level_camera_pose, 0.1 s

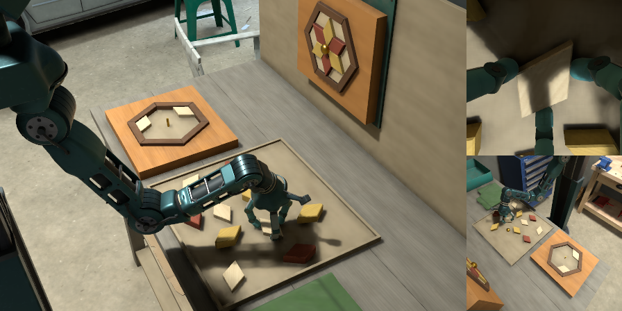R 37 1071 1047, 0 100 0, -77 0 -64, 53, tips 0 -35 153, 30 17 153, -30 17 153. Base. Camera 1098, -4 62 78, 100 6 0
R509768512500600500423500436053t500500500i500500500m500500500 B500500500

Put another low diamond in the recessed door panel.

R509767512500600500423500436035t500509497i489494496m511494496
